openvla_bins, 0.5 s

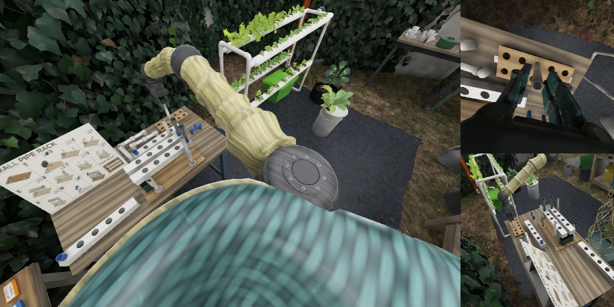R -462 -339 1071, 0 55 83, 70 -60 40, 33. Base. Camera 852, 0 -55 -83

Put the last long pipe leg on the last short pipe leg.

128 131 133 128 128 128 0 128 128 128
